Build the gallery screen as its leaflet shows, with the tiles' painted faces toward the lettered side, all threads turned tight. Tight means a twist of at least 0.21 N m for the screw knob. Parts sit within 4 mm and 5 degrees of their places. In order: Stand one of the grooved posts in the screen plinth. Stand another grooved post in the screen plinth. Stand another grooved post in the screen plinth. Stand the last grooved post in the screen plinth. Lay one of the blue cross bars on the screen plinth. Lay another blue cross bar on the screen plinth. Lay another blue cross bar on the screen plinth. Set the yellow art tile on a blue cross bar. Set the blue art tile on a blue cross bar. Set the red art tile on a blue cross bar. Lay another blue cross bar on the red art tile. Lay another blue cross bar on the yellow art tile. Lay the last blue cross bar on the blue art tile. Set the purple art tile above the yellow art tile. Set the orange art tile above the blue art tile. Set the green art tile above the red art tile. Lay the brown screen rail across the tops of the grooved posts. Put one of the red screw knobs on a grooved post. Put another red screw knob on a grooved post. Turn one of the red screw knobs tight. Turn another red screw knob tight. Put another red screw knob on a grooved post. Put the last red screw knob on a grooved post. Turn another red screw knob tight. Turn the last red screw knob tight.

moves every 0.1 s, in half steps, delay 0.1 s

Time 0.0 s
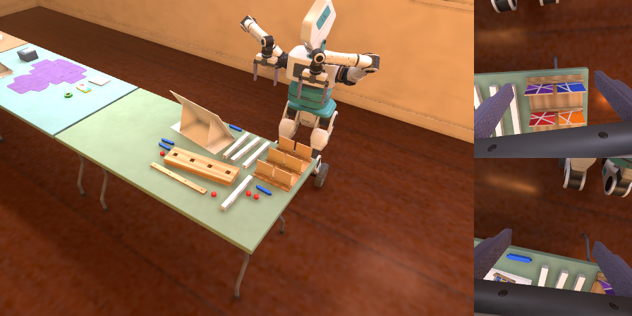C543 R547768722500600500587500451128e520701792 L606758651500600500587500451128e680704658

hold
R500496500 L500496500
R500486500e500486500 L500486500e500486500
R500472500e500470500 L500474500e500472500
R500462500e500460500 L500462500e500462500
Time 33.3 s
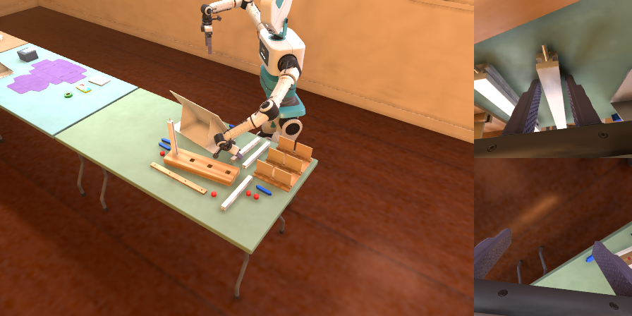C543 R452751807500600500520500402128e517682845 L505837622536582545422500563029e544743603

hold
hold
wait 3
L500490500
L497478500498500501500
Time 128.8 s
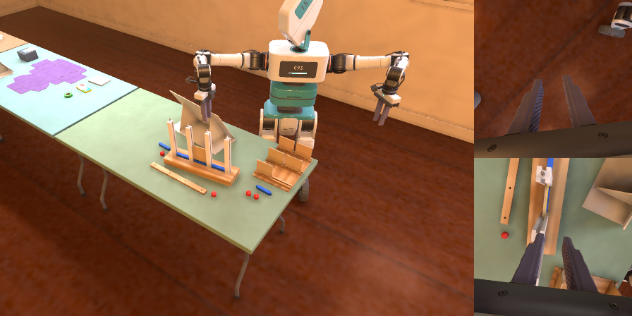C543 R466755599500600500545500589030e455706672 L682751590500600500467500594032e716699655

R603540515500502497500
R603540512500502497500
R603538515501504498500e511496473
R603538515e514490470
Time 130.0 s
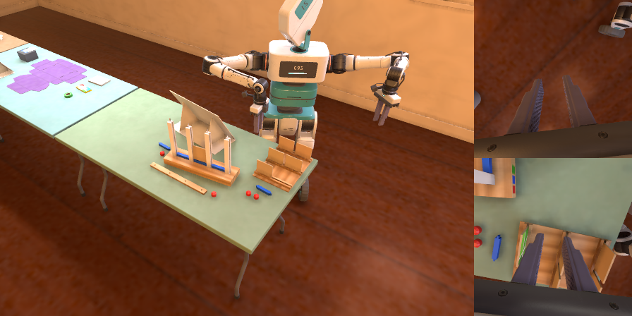C543 R534780609499600500550501587030e470704647 L682752590500600500467500594032e716699655

R600536515
R601536514498502499500
R601538514
R601538514501504498500
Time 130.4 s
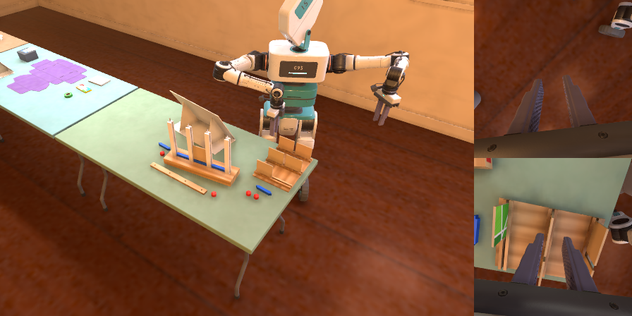C543 R556788613499600499552501585030e486705632 L682752590500600500467500594032e716699655

R600536515e594516455
R601536514498502499500
R601536514498502499500
R596536514
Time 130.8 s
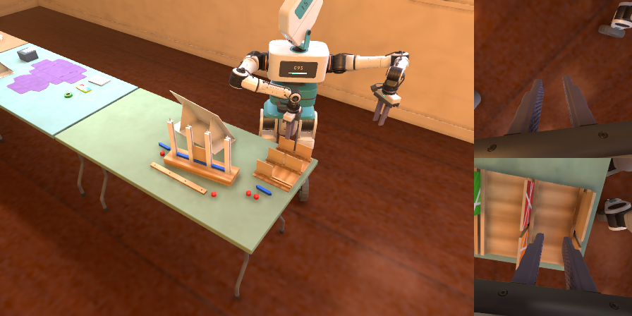C543 R582797616499600500554501584030e513710620 L682752590500600500467500594032e716699655

R584530513498502499500
R564524510
R543516506e542508498
R523508503
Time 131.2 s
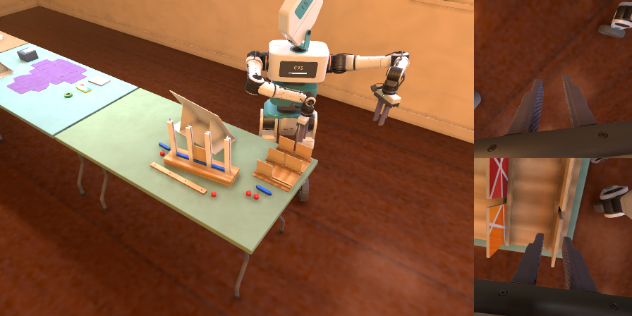C543 R598804619499600499555501583030e528715618 L682752590500600500467500594032e716699655

hold
hold
R498500499
R500500500500502500500
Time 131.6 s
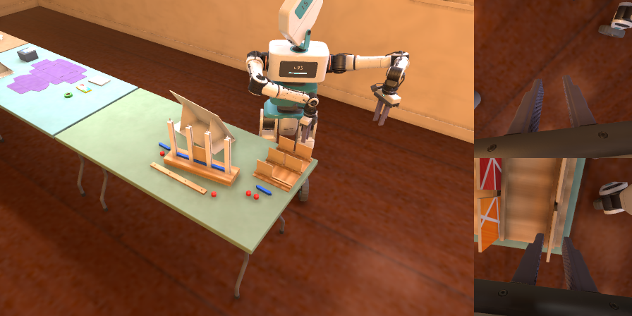C543 R600804619499600499555501584030e529715618 L682752590500600500467500594032e716699655

R500500500
hold
R498508499
R498524499501500498500
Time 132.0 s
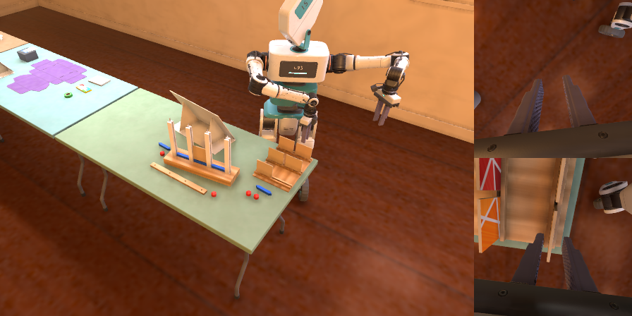C543 R600804619499600499556501583030e529715618 L682752590500600500467500594032e716699655

R500540497
R500552497
R500550500
R500538500
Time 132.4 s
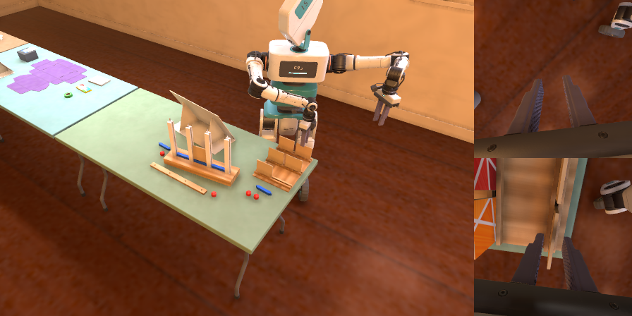C543 R600812619500600500556500583030e529720618 L682752590500600500467500594032e716699655

R500522500
R500510500
R500502500
hold
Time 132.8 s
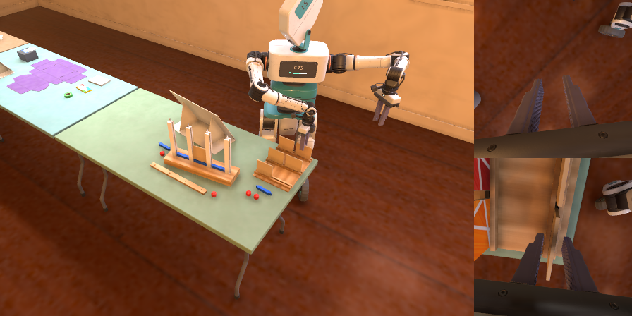C543 R600818619500600500556500583030e530724618 L682752590500600500467500594032e716699655

hold
R500500500500500500470
hold
hold
hold
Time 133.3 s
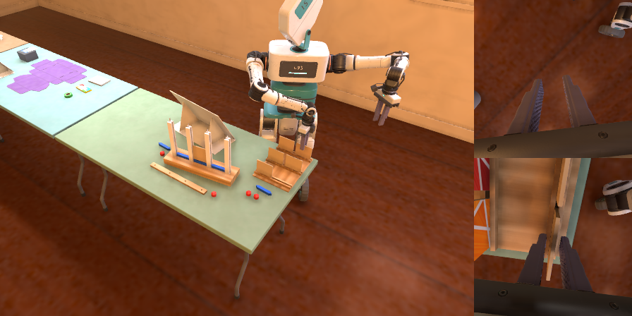C543 R600818619500600500556500583011e530724618 L682752590500600500467500594032e716699655

hold
hold
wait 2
R500490500
R500476500
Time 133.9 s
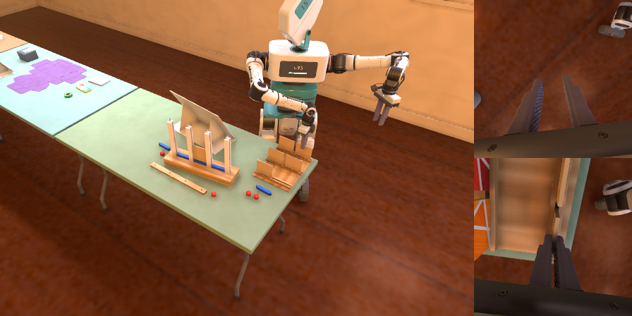C543 R600818619500600500556500583005e530724618 L682752590500600500467500594032e716699655

R500454500e494468498
R500434500e490456500
R500412500502498501500e489450501
R498400499502498501500e485448503
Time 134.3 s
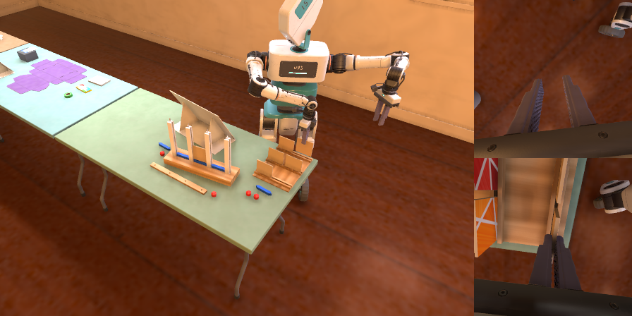C543 R600803619500600500555500583005e528715618 L682751590500600500467500594032e716699655

R496398499500498500500e482444506
R487402500500498500500e478448508
R466416498e461456510
R444434497502498501500e439466513
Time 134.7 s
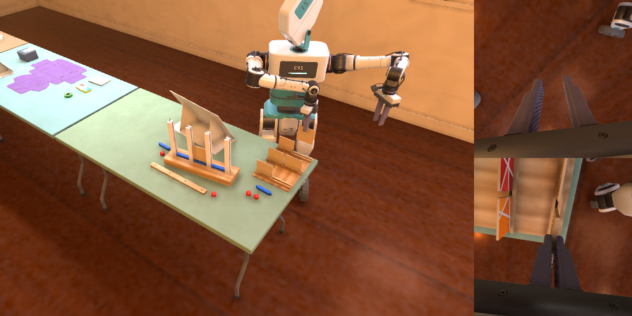C543 R598784619500600500554500584005e524706619 L682752590500600500467500594032e716699655

R420454495e420476518
R403468494500498500500e403484526
R394474495500498500500e397492534
R393476497502498501500e402496540
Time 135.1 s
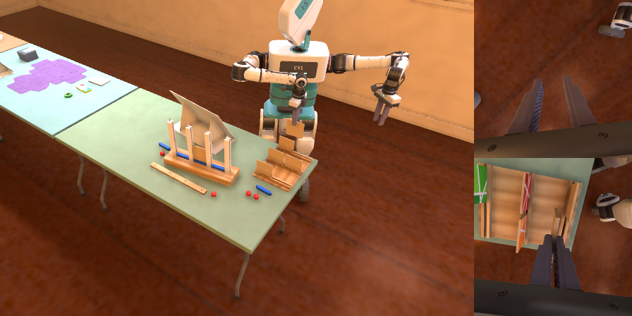C543 R579774618501600500553500585005e507700623 L682752590500600500467500594032e716699655

R394474495500498503500e406494548
R393474494500498503500
R393476494502498501500
R393476494502498501500
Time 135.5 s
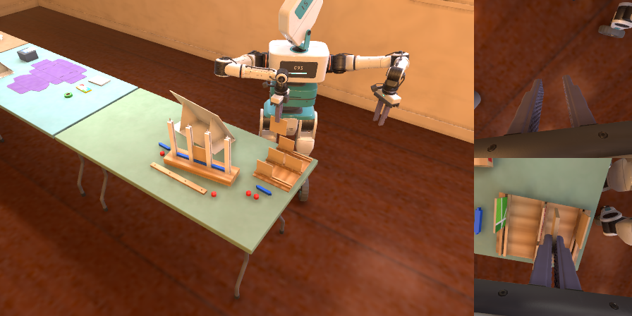C543 R552768616501600500551499586005e479700638 L682752590500600500467500594032e716699655

R393474494500498503500
R394474495500498503500e436506572
R394476495e442508574
R393476494499498502500e450514573
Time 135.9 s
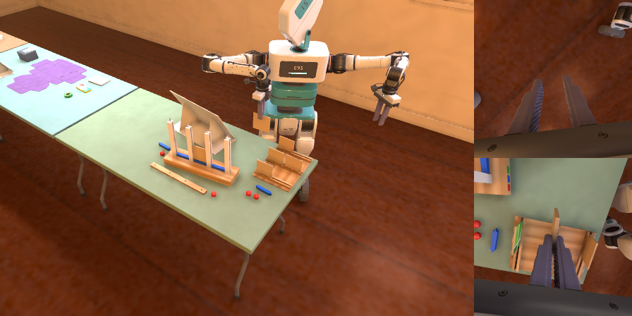C543 R532763615501600500550499586005e467702650 L682752590500600500467500594032e716699655

R394474493e458516569
R394474493500498503500e466516562
R393474494502498501500e473516557
R393474494e479516550
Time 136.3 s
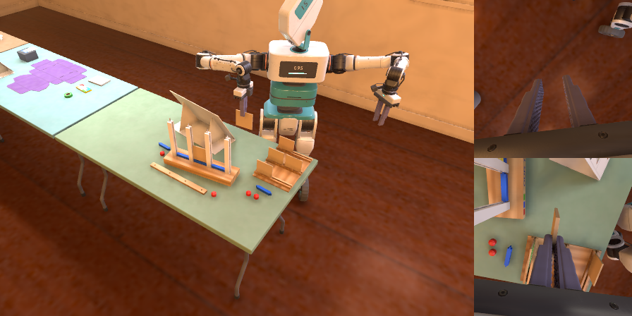C543 R508757614501600500549500587005e458705666 L682752590500600500467500594032e716699655

R393476494499498502500e484514543
R393476494e487510539
R394474493500498503500e491508531
R394474493500498503500e495504519
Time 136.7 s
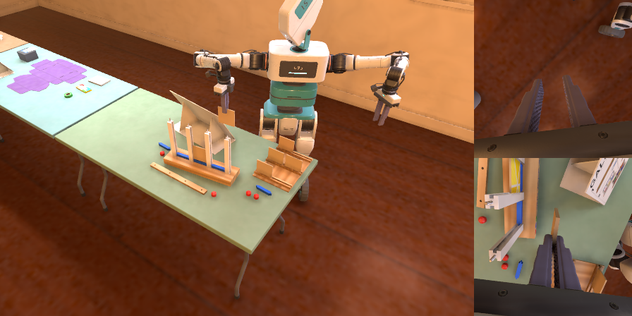C543 R484752613501600500548499588005e453709677 L682752590500600500467500594032e716699655

R392474491500498503500e496500518
R392474491499498502500
R391474493499498502500
R391474493499498504500
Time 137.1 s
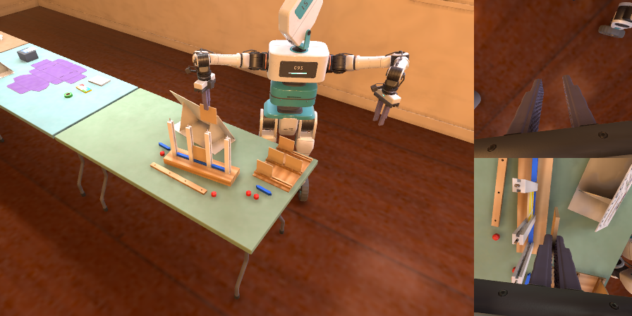C543 R457745612502600500546499589005e452709680 L682752590500600500467500594032e716699655

R392474491499498504500e506484487
R395476491500498503500e510472477
R401482490500498503500
R409494492499498504500
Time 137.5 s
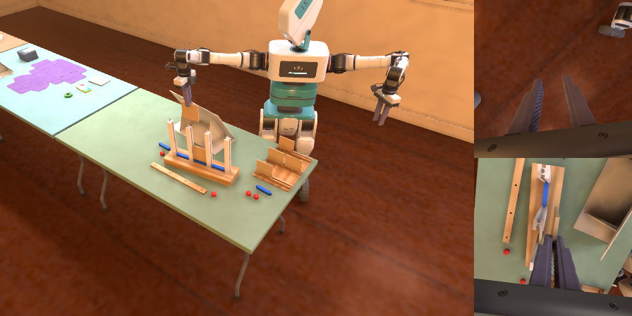C543 R437741611502600500544499590005e454706677 L682752590500600500467500594032e716699655

R431512494
R455528495
R478532495500498503500
R492526497
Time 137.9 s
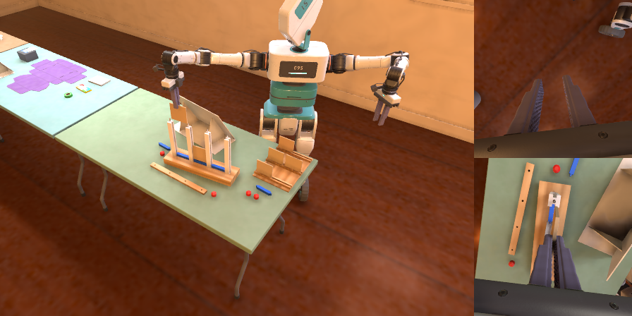C543 R424745610501600500543499590005e455704673 L682751590500600500467500594032e716699655

R500514497
hold
hold
R501506498
R502516497498500499500
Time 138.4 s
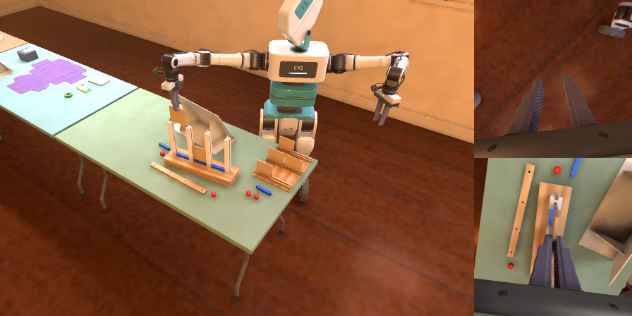C543 R424747610500600500543500590005e455706673 L682752590500600500467500594032e716699655

R500532497
R500546500
R500566500
R500582500
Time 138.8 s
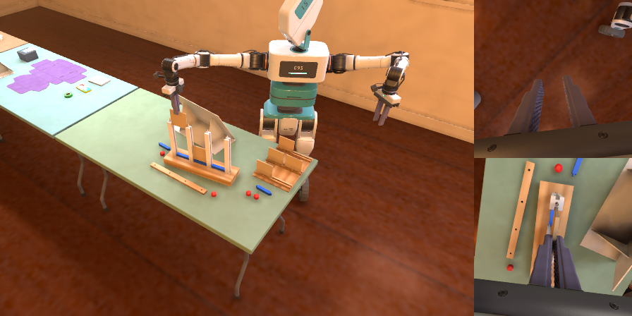C543 R424756610501600500543500590005e453710676 L682752590500600500467500594032e716699655

R500590500
R500590500e495520516
R500590500e497514513
R500590500
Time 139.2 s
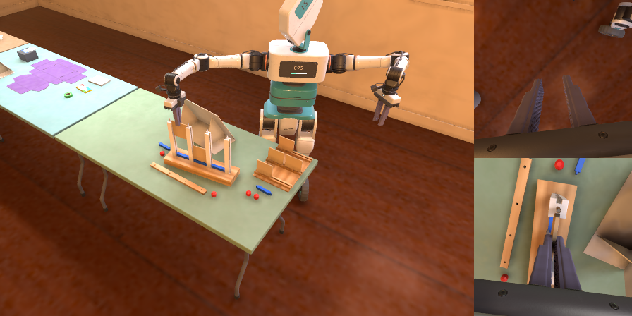C543 R424776610501600500543500590005e452715679 L682751590500600500467500594032e716699655

R500590500
R500590500
R500582500
R501568498
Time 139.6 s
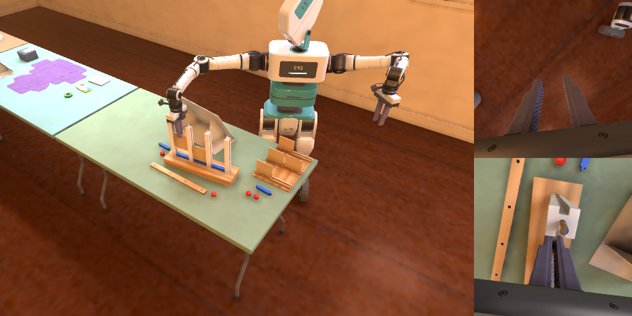C543 R424794610501600500543500590005e452718679 L682752590500600500467500594032e716699655

R498546499499500502500
R500524500
R500512500
R500512500
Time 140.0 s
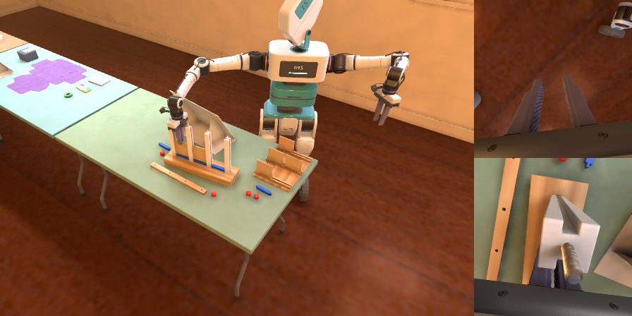C543 R424803610501600499543501590005e452720677 L682751590500600500467500594032e716699655

hold
hold
R500512500502500501517 L487504500500510500497
R500510500 L476510501500522500497
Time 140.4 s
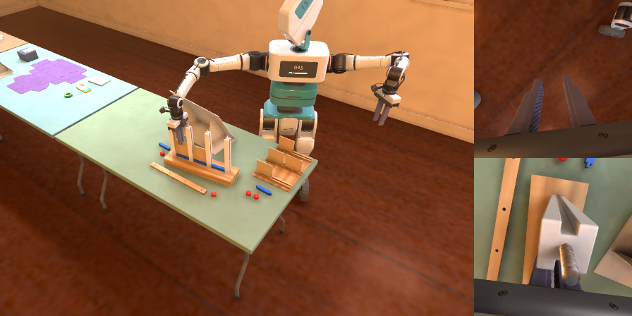C543 R424803610501600499543501590005e452720678 L682752590500600500467500594032e716699655

R500502500 L456518504500540500500
R500486500 L437526506500558500500
R500454500 L421534509500574500500
R500426500 L413538513500584500500e479494465
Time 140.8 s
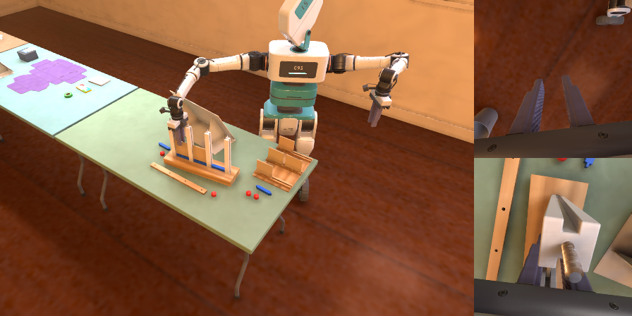C543 R424803609501600499543500590022e452720678 L673756591500600500496500600029e715699653

R499408502 L410538513502588501500e473490461
R500400500 L409538512502588501500e468492457
R499396502 L409540512502588501500e465494454
R502396501 L409540512499588502500
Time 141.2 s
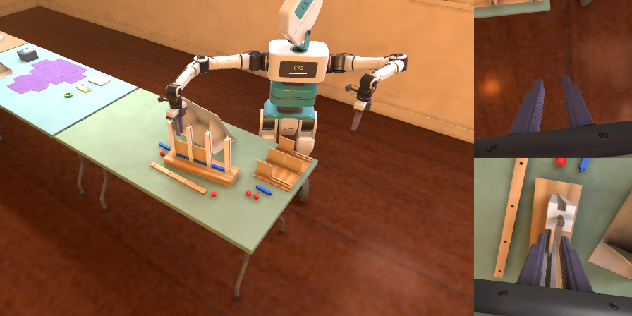C543 R424783610501600499543501590022e452716680 L653764594501600500559499581029e709698644

R514406498e505472491 L409540512499588502500
R528420497 L410538511502588501500
R552442495 L410538511502588501500
R573462494 L409540512500588503500
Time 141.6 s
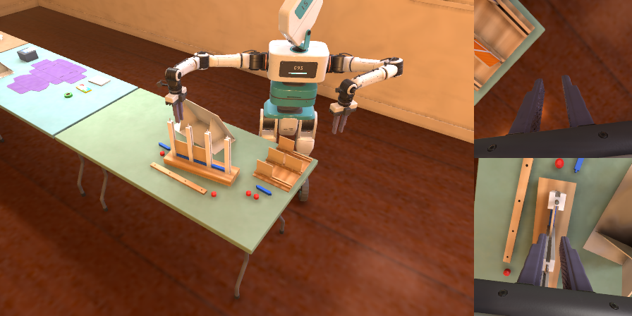C543 R428761609500600499543501590022e452711679 L630774597501600501598499518029e695699629

R589476491 L409540512499588502500e436510452
R601484488 L410538511499588502500e429510454
R604488488 L410540511499588502500e427518457
R605488489 L409540512500588500500e424524461
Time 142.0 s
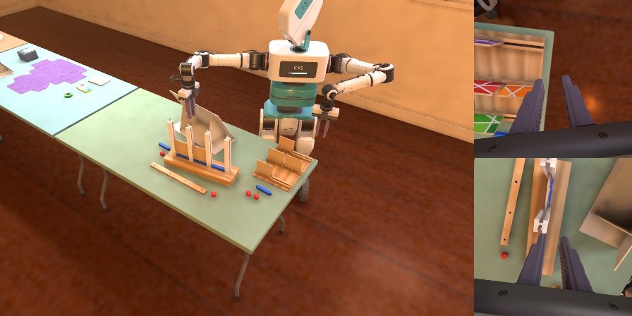C543 R448756607500600499543501590022e453710679 L610783600501600500588499452029e679702618

R605488489 L410538511500588500500e418524466
R604488488 L410538511500588503500e420526472
R595490489 L409540512500588503500
R581490490501500498500 L409540512499588502500
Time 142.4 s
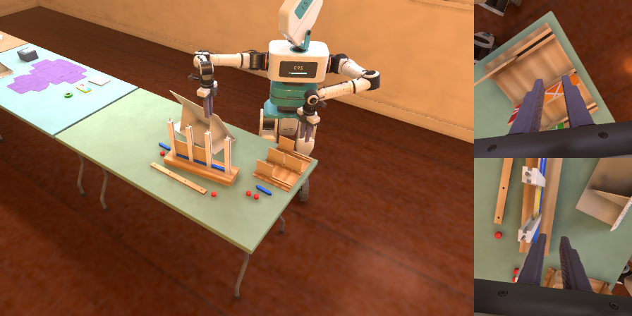C543 R468753605499600499543501590022e454708676 L592790602501600500546500411029e665706613

R556494493 L410538513499588502500
R534498496 L412538512499586502500e414530496
R516498500 L419534510499580502500e418526501
L431530507499568502500e432526505
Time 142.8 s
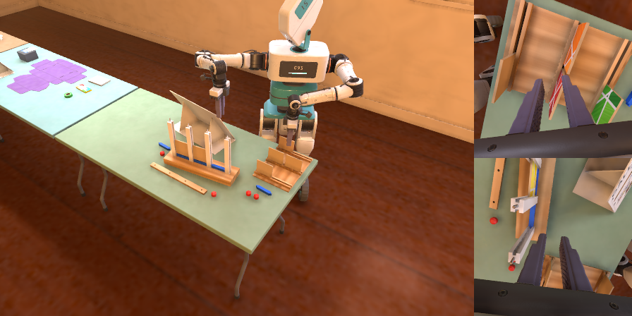C543 R482752604499600500543500590022e455706671 L572799605500600501481501402029e645714610

Re500496503 L452522506499548502500e454518507
L473512505499528502500
L489504501499512502500
R500502500 L497502500500504500500
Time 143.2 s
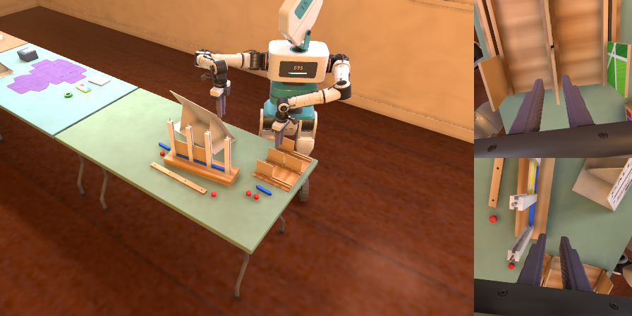C543 R482751604500600500543500590022e456705671 L561804606500600500444500417029e633718611

hold
hold
L498516499
L498532499
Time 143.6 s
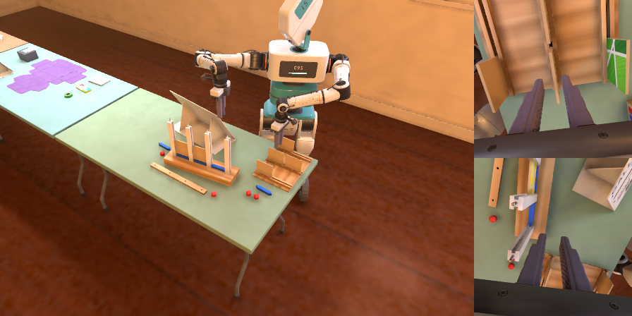C543 R482752604500600500543500590022e456705671 L561804606501600500443500418029e633718611

L500546497500498500500
L500554497
L500546500
L500532500
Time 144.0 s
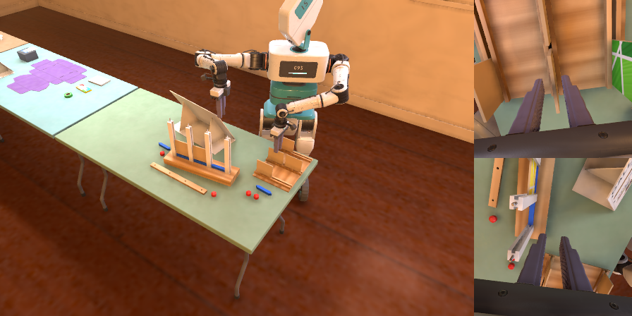C543 R482752604500600500543500590022e456705671 L561814606501600500444501417029e632724612

L500516500
hold
hold
L500500500499500502471
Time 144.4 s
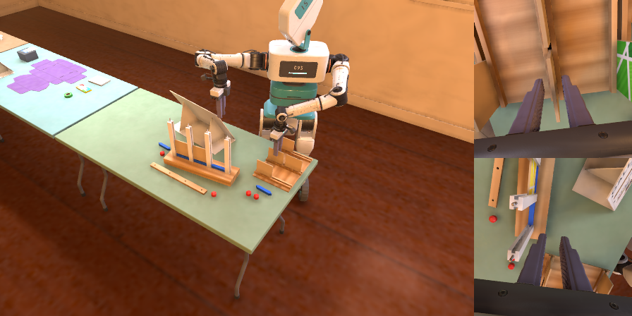C543 R482752604500600500543500590022e456705671 L561818606501600500444500417029e631727612

hold
L500500500500500500500
hold
hold
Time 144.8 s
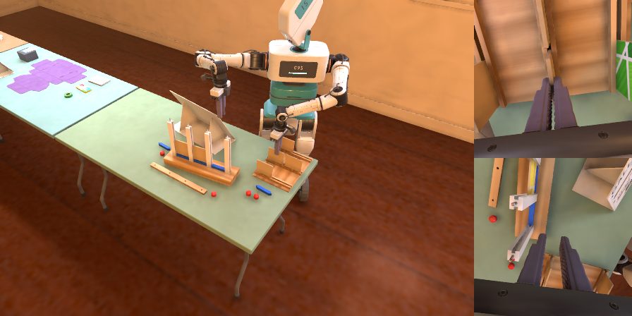C543 R482752604500600500543500590022e456705671 L561818606500600500444500417005e632727612

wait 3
L500490500
L500478500
L500458500500496500500e500470497
L500440500500492500500
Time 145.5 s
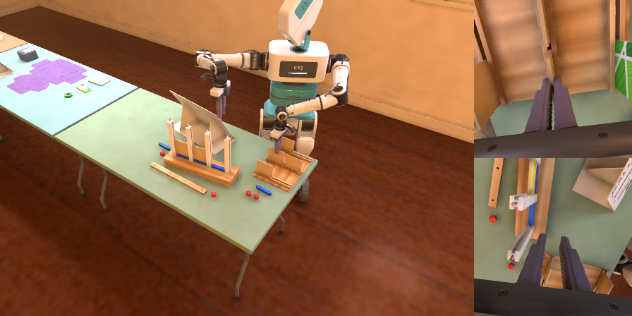C543 R482752604500600500543500590022e456705671 L560816606500600500444500417005e632726612

L500420500500488500500
L501408498501482498500
L501402498501476498500e509446502
L504404498500474500500e510444503
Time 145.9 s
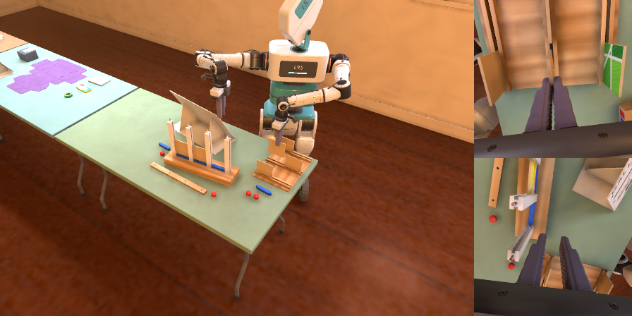C543 R482752604500600500543500590022e456705671 L561799606500600500452500412005e634716611

L516412490500474500500e520450503
L530422481500474500500e532458502
L548434469503474500500e543468501
L562444457501474498500e554472502
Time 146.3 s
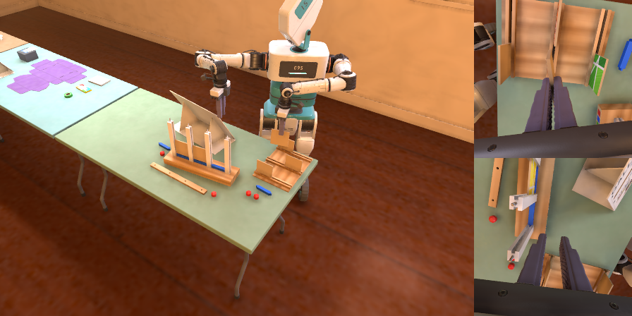C543 R482752604500600500543500590022e456706671 L564779604500600499471499404005e639705612

L570452450500472500500e559476503
L572454450500472500500e560482504
L574454449500474500500e558482507
L574456449500474500500e553478511
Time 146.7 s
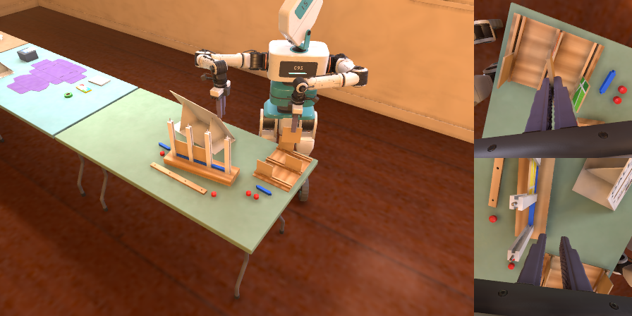C543 R482752604500600500543500590022e456706671 L581767592500600500494500400005e655698613

L574456449500474497500
L574456449500474497500
L575454447500474500500
L574456449500474500500
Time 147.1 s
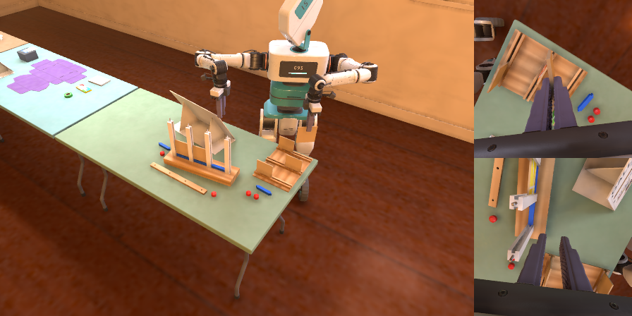C543 R482752604500600500543500590022e456706671 L597757580500600500514500401005e665695616

L566460455498476499500
L555466462498478499500
L539476473500484500500
L524486483500492500500e505488507
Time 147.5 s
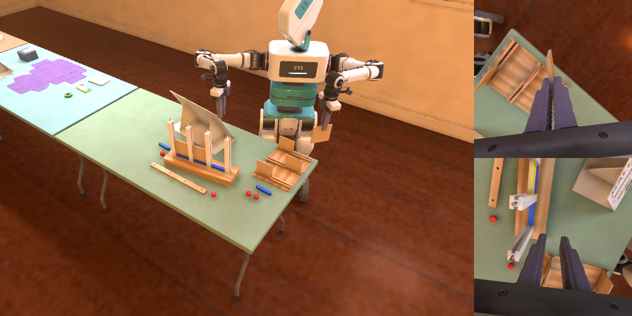C543 R482752604500600500543500590022e456706671 L610749572500600500530500405005e669694617

L511492493e502490504
hold
L500502500
hold
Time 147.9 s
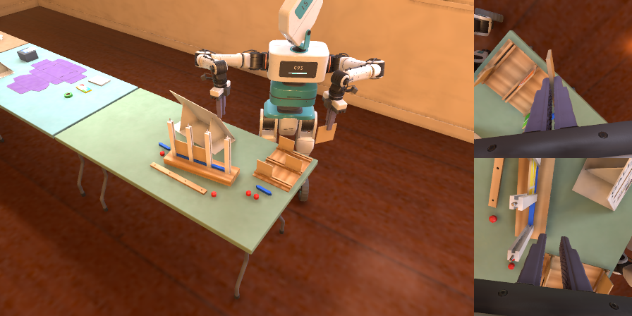C543 R482752604500600500543500590022e456705671 L613747570500600500533500406005e670692618

hold
hold
B498500496
B493500485
